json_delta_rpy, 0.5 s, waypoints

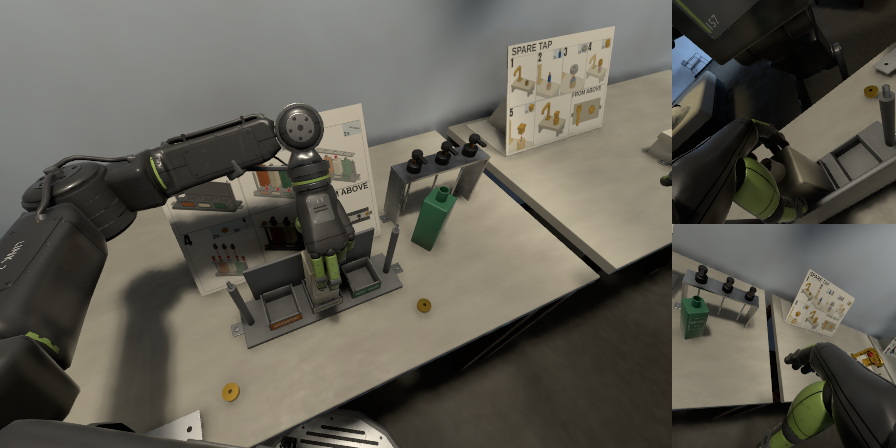R 381 -394 314, 0 0 -100, 100 0 0, 96, tips 15 -12 123, 21 106 124, 4 106 125, -13 107 122, -28 104 102. L 365 71 136, 0 0 -100, 88 47 0, 64, tips 15 -7 124, 24 -86 126, 6 -86 126, -10 -40 65, -22 -40 58. Base. Head 7 50. Camera 99 7 569, 64 8 -77, 12 -99 0

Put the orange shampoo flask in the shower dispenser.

{"right": {"position": {"x": 0.1, "y": -0.1, "z": 0.0}}, "left": {"position": {"x": 0.0, "y": 0.0, "z": 40.0}, "rotation": {"roll": -0.3, "pitch": -0.1, "yaw": 0.6}, "grip": 0.75, "thumb": {"thumb_x": 0.0, "thumb_y": 4.0, "thumb_z": 0.0}, "index": {"index_x": 0.0, "index_y": -4.0, "index_z": 0.0}, "middle": {"middle_x": 0.0, "middle_y": -4.0, "middle_z": 0.0}, "ring": {"ring_x": 0.0, "ring_y": 0.0, "ring_z": 0.9}, "little": {"little_x": 0.1, "little_y": -0.1, "little_z": 0.8}}, "base": {"forward": 0.0, "left": -0.1, "turn_left": 0.0}}
